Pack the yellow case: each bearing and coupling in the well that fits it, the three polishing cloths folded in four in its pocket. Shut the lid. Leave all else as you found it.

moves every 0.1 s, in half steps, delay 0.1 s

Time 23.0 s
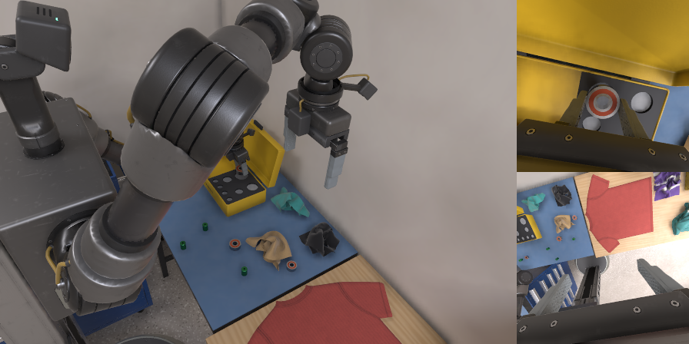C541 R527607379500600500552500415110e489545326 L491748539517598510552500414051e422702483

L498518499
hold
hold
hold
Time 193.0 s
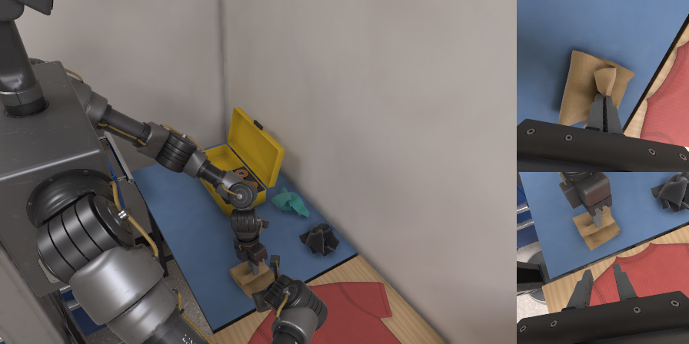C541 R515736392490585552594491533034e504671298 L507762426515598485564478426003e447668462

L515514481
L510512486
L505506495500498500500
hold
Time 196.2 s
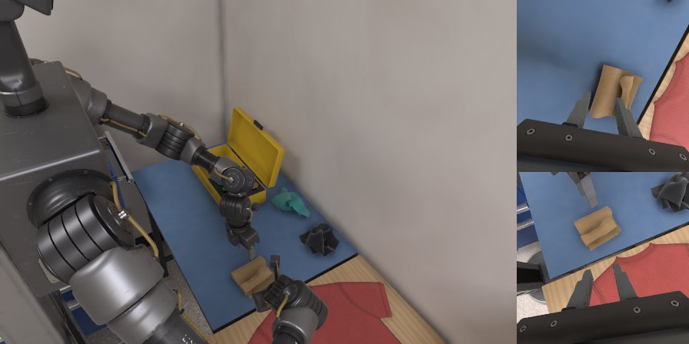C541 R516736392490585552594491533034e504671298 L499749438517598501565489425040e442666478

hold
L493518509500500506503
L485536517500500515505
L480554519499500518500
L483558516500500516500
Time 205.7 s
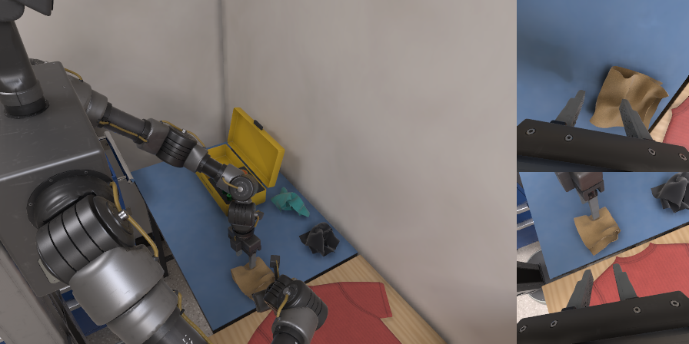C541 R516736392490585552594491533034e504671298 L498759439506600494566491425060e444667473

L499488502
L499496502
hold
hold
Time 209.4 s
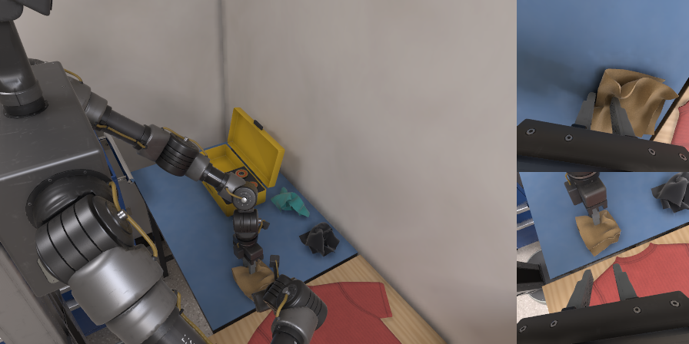C541 R515736392490585552594491533034e504671298 L501768435507599490556488418019e447668462

L502504494493500496497
L504504493493500494500
L504506493493500496494
L505506491493500496500
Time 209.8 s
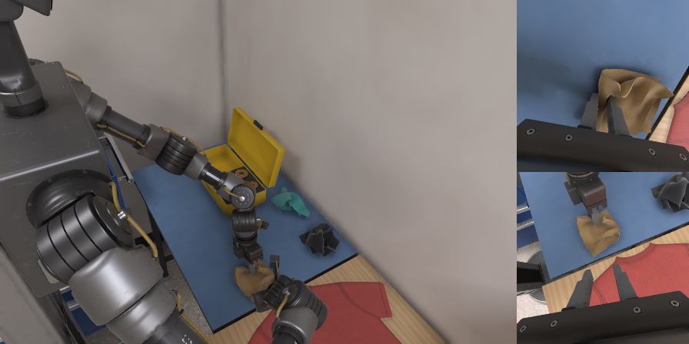C541 R515736392490585552594491533034e504671298 L502768435509599487555484418015e446668464

L505506489493500496496
L506506487
L508508486496500499495
L509508484496500499495
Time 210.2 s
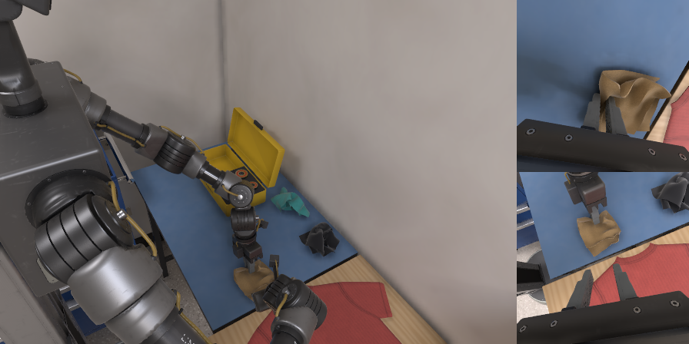C541 R515736392490585552594491533034e504671298 L502768435511598484555481419010e445669466

L506506487
L506508487499500498500
hold
hold
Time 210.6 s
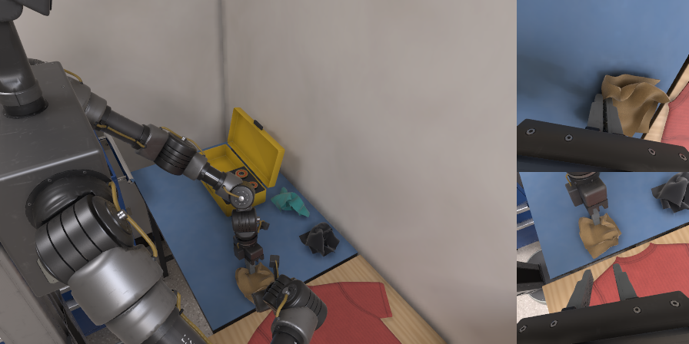C541 R515736392490585552594491533034e504671298 L503768433511598484555480419003e445669464

hold
hold
L504496493e503494505
L504484493501500498500
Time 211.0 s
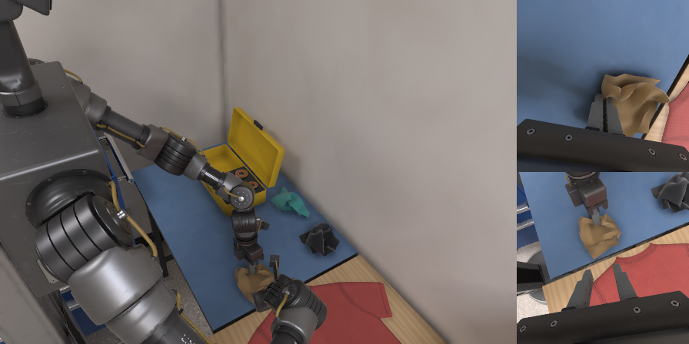C541 R515736392490585552594491533034e504671298 L503768432511598483555480419002e446669464

L505470497503500497500
L502462501505500497500
L500460500504500499500
L500462500504500499500
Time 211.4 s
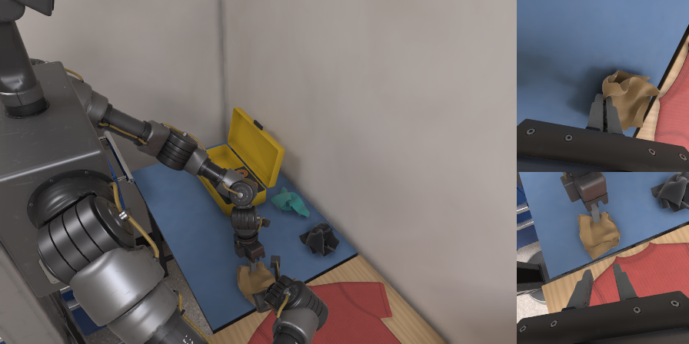C541 R516736392490585552594491533034e503671297 L504762432513598486555481418002e445667468

L502468499
L504474501502500499500
L502478501
L500482500502500501500
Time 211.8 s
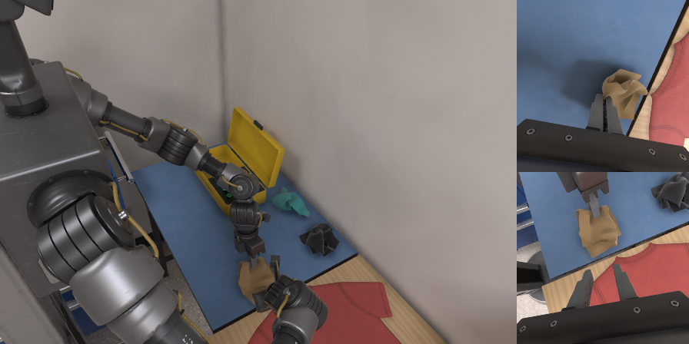C541 R516736392490585552594491533034e504671298 L504755432514598488555483418002e446666472

L498490499502500501500
hold
hold
hold
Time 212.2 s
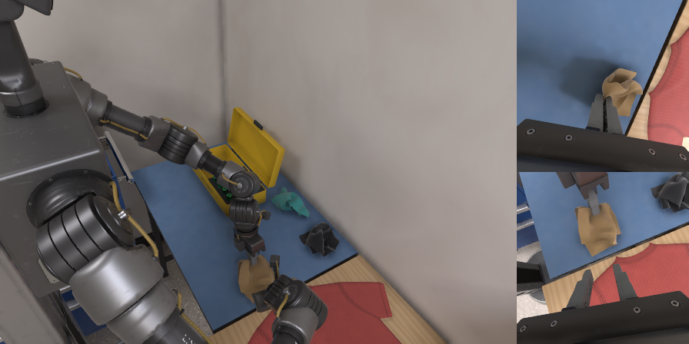C541 R515736392490585552594491533034e504671298 L504754432513599489555484418002e446665472

hold
L500488500
L502474501502502499500
L501462502505504497500
L502458501505504497500
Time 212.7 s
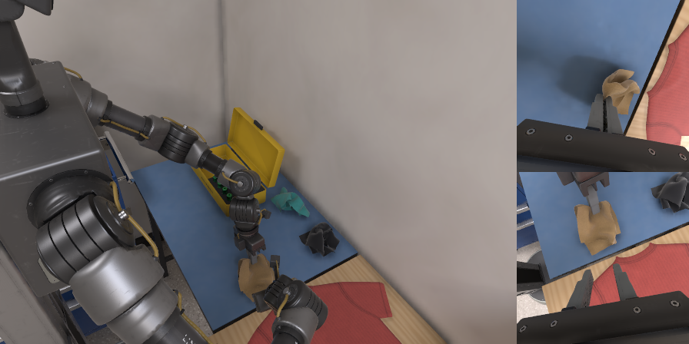C541 R516736392490585552594491533034e504671298 L504751432514599490554484417002e446664473

L501456502505502497500
L501458502504502499500
L499464502504504499500e512480510
L502468501
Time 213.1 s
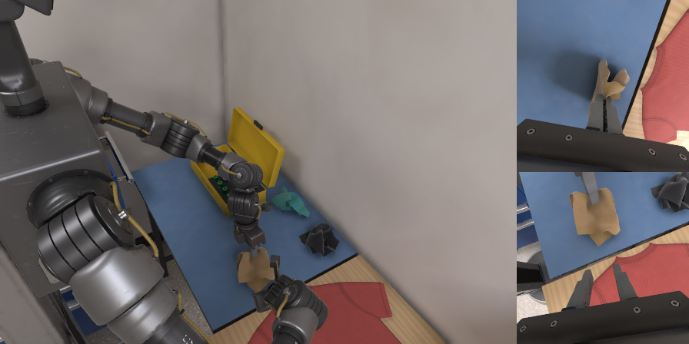C541 R516736392490585552594491533034e504671298 L504743432515599493552486416002e447662475

L500476500502502499500
L500482500
L500490500
hold
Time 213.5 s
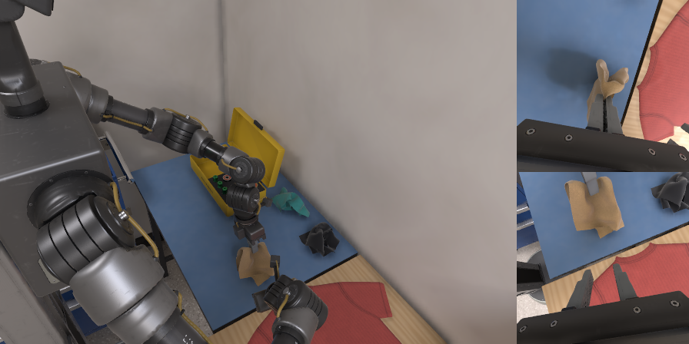C541 R516736392490585552594491533034e504671298 L504737432516599494551487415002e449659477

hold
hold
hold
hold
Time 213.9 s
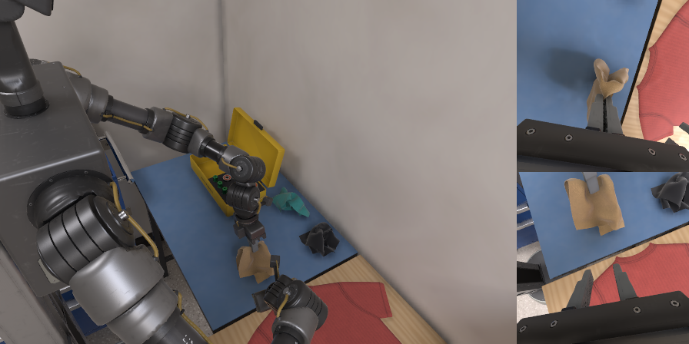C541 R516736392490585552594491533034e504671298 L505737432516599494551487415002e449659477

hold
hold
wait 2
L491508510499500498500
L485518519497500497500
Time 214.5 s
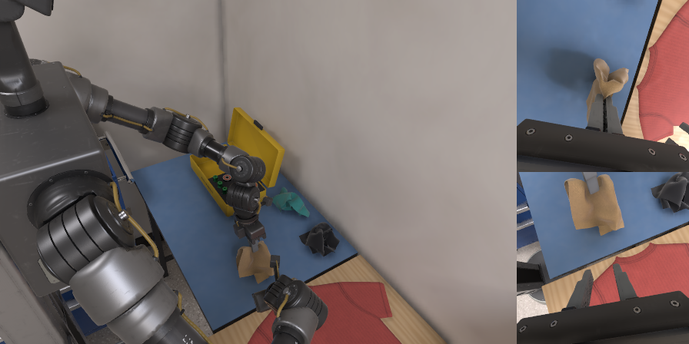C541 R516736392490585552594491533034e504671298 L505737432516599494551487415002e449659477

L478528527494502498500
L477532529492502498500
L475536530491500495500
L475536530491500495500
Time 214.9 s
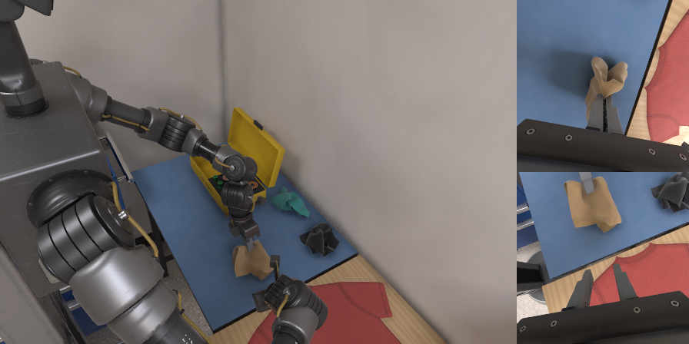C541 R516736392490585552594491533034e504671298 L500744438518598489550481415002e441664485

L475534530490500497500
L475534530488502497500
L475536530489502495500
L476534533491500495500
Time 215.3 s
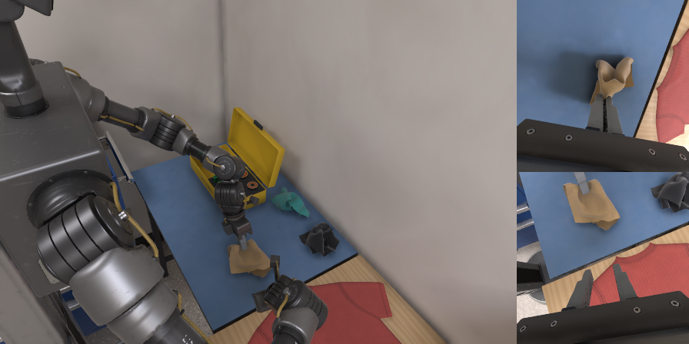C541 R516736392490585552594491533034e504671298 L495751445521596482549474417002e431668492

L476532533492500498500
L476532535
L474532532e471504521
L475530530
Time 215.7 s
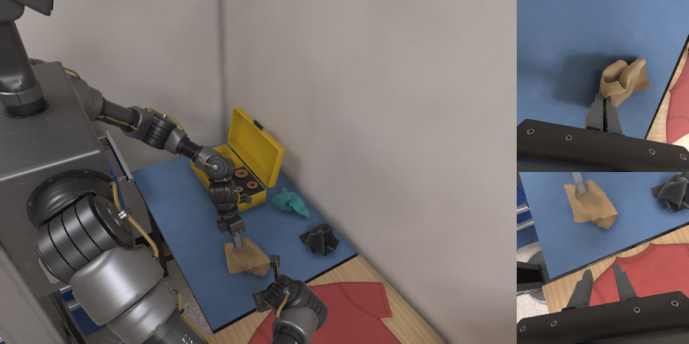C541 R515736392490585552594491533034e504671298 L490757451521595479548471418002e426670495

L479524530501500498500
L482522526
L486518521
L487512515500500500507
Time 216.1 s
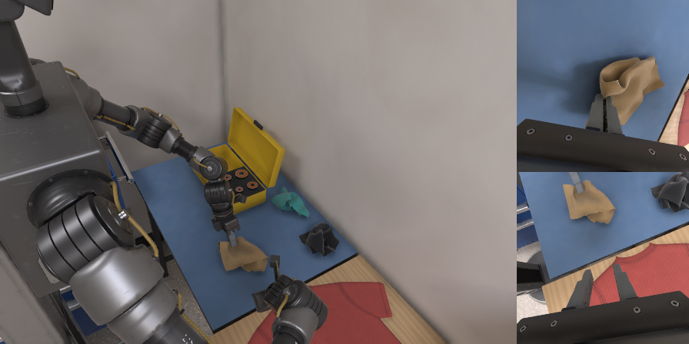C541 R515736392490585552594491533034e504671298 L486762457522595479548470417002e420671499

L493506509
hold
L500500500
L500500500500500500511
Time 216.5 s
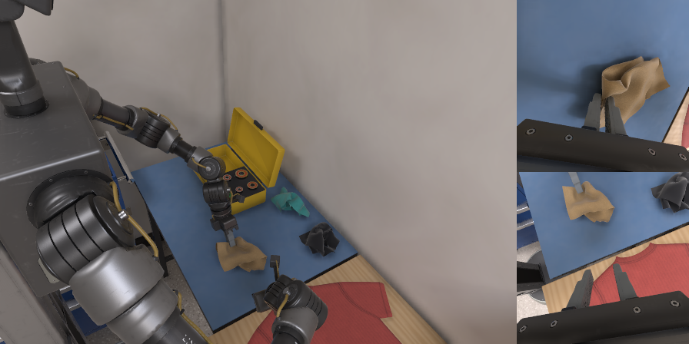C541 R516736392490585552594491533034e504671298 L485763458522595479548470418009e419672499

hold
L500496500500500500506
L497480503
L496464507500500500505
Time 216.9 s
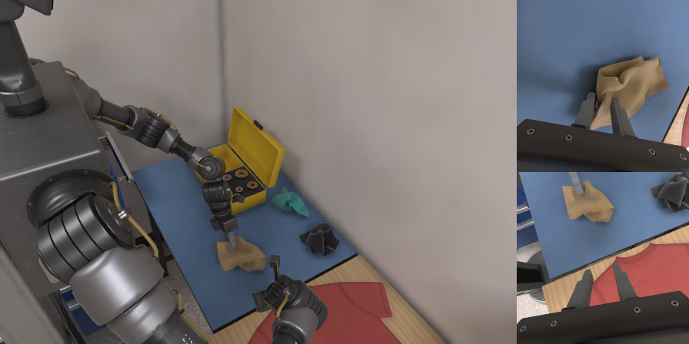C541 R516736392490585552594491533034e504671298 L485762458522595479548470418026e419671500

L495456503506506502500
L496458493510514503500
L498466485516520502500
L500474479518524503500
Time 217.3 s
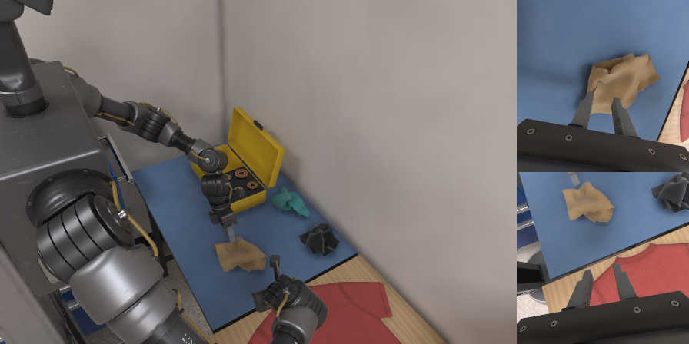C541 R515736392490585552594491533034e504671298 L484754458520596482543475413031e420668502

L501476475519524505500e547478482
L500478479519524505503
L501480482518522503500
L498484483513518504504
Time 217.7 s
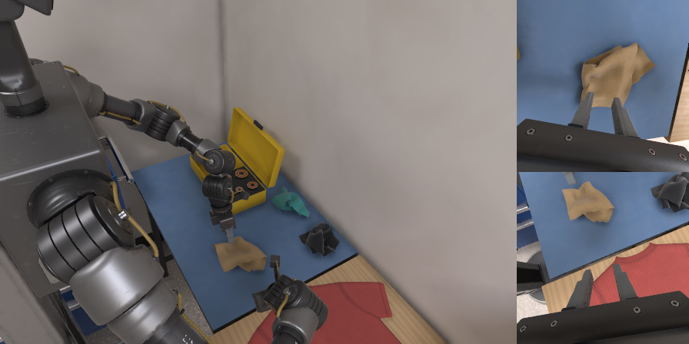C541 R516736392490585552594491533034e504671298 L484749453515599493526489404033e430664498

L499486487512514503500
L501490490508510502500
L502494494504506501500
L501498498502502501500
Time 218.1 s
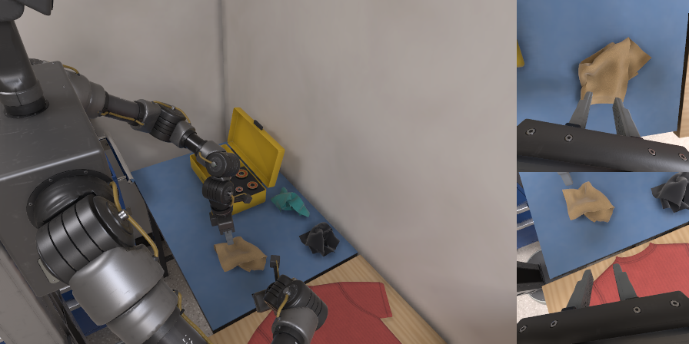C541 R516736392490585552594491533034e504671298 L484747451514599498519495402035e433663496

hold
hold
hold
L498506491499510502500
L497512482501518504500
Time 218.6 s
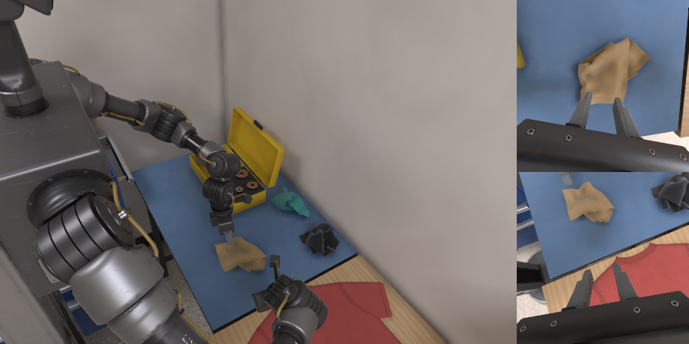C541 R515736392490585552594491533034e504671298 L484747451514599498519496402035e434662495

L495518474503526505500
L495520472505530505500
L496522470505532505500
L496522470502532507500
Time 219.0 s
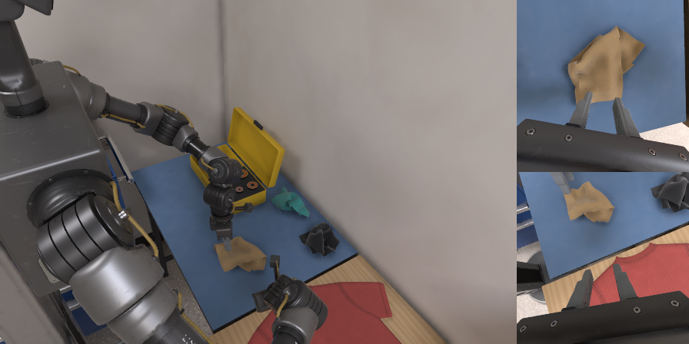C541 R516736392490585552594491533034e504671298 L483750446510599498503498400035e437663491

L493522471502530507500
L494522469502532507500
L496522470503532505500
L495522472505532505500
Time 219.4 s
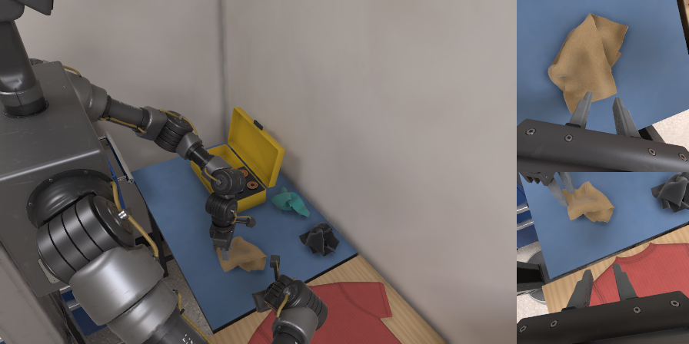C541 R516736392490585552594491533034e504671298 L482755440505600498480499402035e441664484

L494524476505530505500
L496528478503526505500
L497536487501516504500
L498542491e504510472
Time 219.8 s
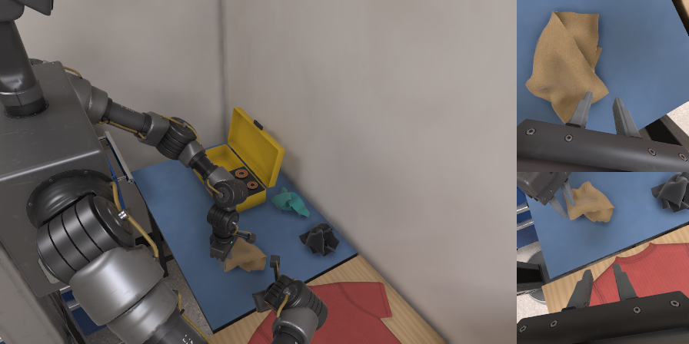C541 R516736392490585552594491533034e504671298 L482761434500600500459500409035e445665474

L499538498500500500500
L500528500
L500516500
hold
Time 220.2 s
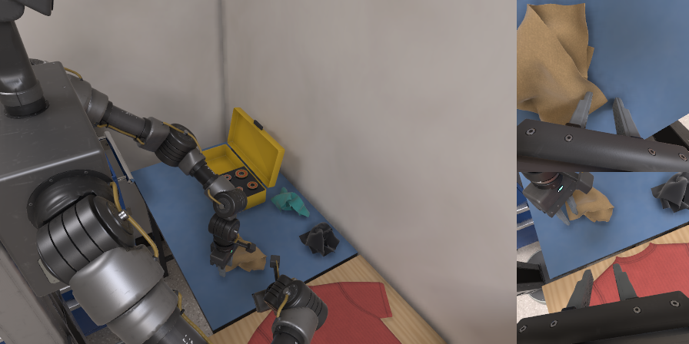C541 R516736392490585552594491533034e504671298 L481768434500600500458500409035e444667471

hold
hold
hold
L500504500500500500493
hold
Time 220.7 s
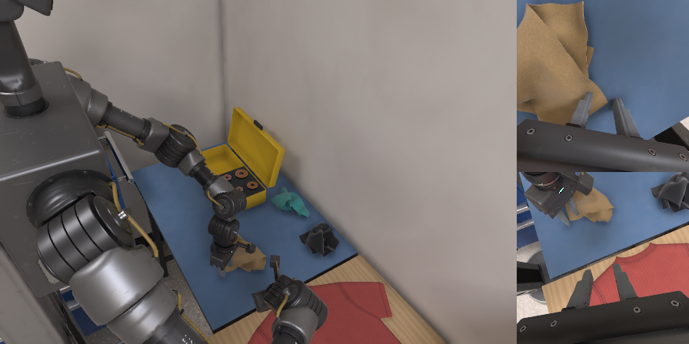C541 R515736392490585552594491533034e504671298 L481768434500600501458501409035e444667471

hold
hold
L498504499498500501494
hold
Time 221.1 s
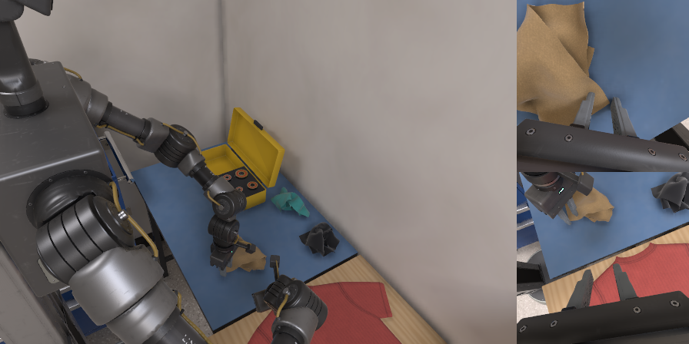C541 R515736392490585552594491533034e504671298 L482768434500600501458501409022e444667471

hold
hold
L498504499500500500494
hold
hold
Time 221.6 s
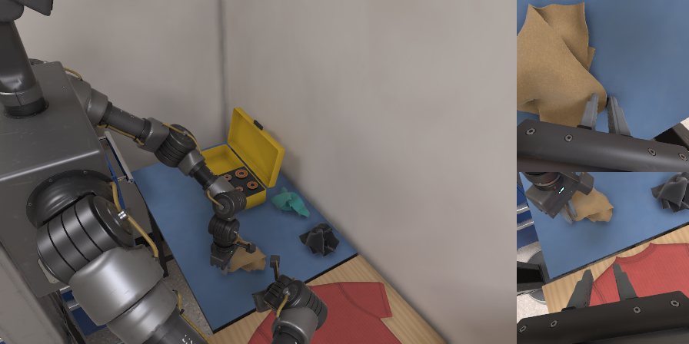C541 R515736392490585552594491533034e504671298 L482768434501600501458501409016e444667471

hold
L497504497498500501494
hold
hold
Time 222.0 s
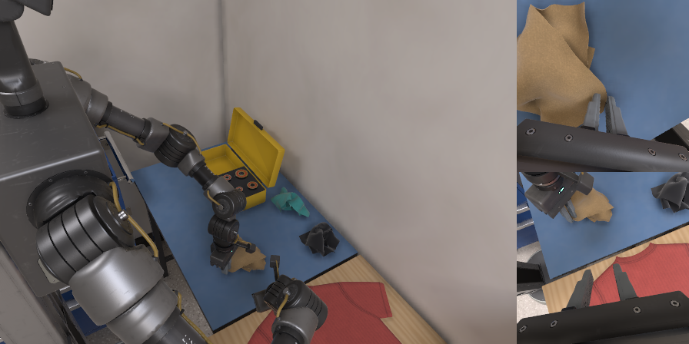C541 R515736392490585552594491533034e504671298 L482768434501600501458501409011e444667472

hold
L497504497499500502497
L497504497499500502504
hold
hold
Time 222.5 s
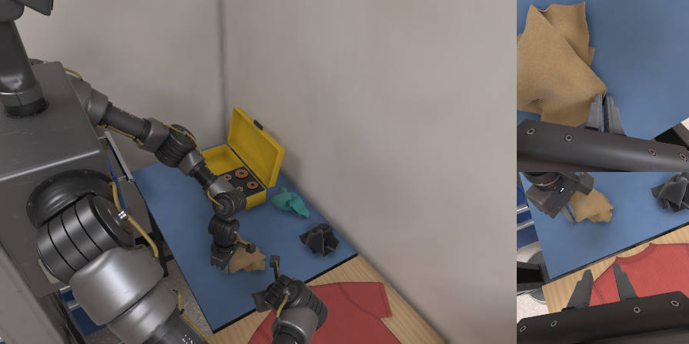C541 R515736392490585552594491533034e504671298 L482768434500600501458501409005e444667471

L497504497498500499490
hold
hold
L498504499499500502500
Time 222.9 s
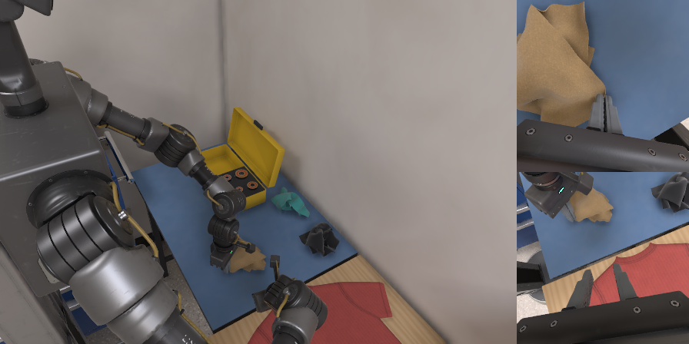C541 R515736392490585552594491533034e504671298 L482768434501600501458501409001e444667472

hold
hold
hold
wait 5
R501504511495510503500 L498500499
